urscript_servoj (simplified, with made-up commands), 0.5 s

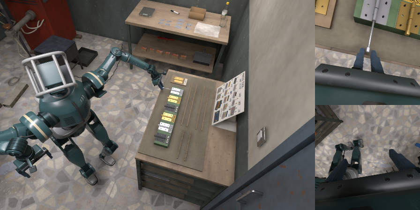R joints 19 118 15 126 -47 100 -141, 257 -328 350, 0 0 -100, 0 -100 0, 110. L joints 83 114 -108 87 -81 37 -10, 266 706 50, 45 19 -87, 37 -93 -1, 18. Torso joints 419. Base. Camera 888 -287 1317, -33 51 -79, 80 60 5
right: servoj([0.3298, 2.0598, 0.2699, 2.1953, -0.8182, 1.7454, -2.4637])
right: rq_move(0)
left: servoj([1.4504, 1.9954, -1.8790, 1.5241, -1.4167, 0.6528, -0.1666])
left: rq_move(213)
set_torso([0.419])
set_base([0.000, 0.000, 0.0000])

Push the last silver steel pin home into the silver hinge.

right: servoj([0.3312, 2.0592, 0.2695, 2.1957, -0.8180, 1.7461, -2.4633])
left: servoj([1.3771, 1.8944, -1.7738, 1.4146, -1.4013, 0.9405, -0.1618])
set_base([0.000, 0.000, -0.0004])
